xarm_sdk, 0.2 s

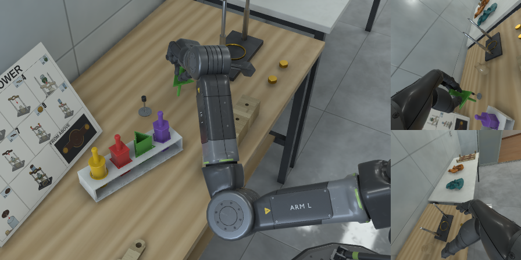R 382 -304 1201, 76 16 -62, 3 -98 -22, 96, tips 15 -12 123, 21 106 124, 4 106 125, -13 107 122, -28 104 102. L 597 52 1017, 42 -3 -91, -54 79 -28, 3, tips 15 -37 124, 24 -57 126, 6 -51 124, -10 -43 56, -22 -42 51. Base. Camera 100 854 1800, 34 -60 -72, -87 -50 1
right.set_servo_cartesian([382.0, -303.5, 1201.2, -160.8, -48.6, -13.1])
right.set_gripper_position(850)
right.move_thumb(14.9, -12.1, 123.1)
right.move_index(21.1, 105.7, 124.2)
right.move_middle(3.9, 106.3, 125.3)
right.move_ring(-12.6, 106.7, 121.6)
right.move_little(-28.2, 104.4, 102.2)
left.set_servo_cartesian([597.0, 52.3, 1016.9, -162.9, 18.4, -140.1])
left.set_gripper_position(22)
left.move_thumb(15.3, -36.7, 123.6)
left.move_index(23.9, -56.9, 125.7)
left.move_middle(6.4, -51.5, 124.5)
left.move_ring(-9.9, -42.7, 55.8)
left.move_little(-21.6, -41.5, 50.7)
base.move(0.0, 0.0, 0.0)

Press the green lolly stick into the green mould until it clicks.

left.set_servo_cartesian([627.7, 105.0, 1016.6, -163.0, 18.5, -134.6])
left.set_gripper_position(0)
left.move_thumb(17.0, -52.1, 117.9)
left.move_index(21.6, -45.9, 121.4)
left.move_middle(5.5, -46.0, 121.7)
left.move_ring(-10.3, -42.2, 56.0)
left.move_little(-21.0, -40.8, 51.2)
base.move(-0.2, 0.2, 0.0)
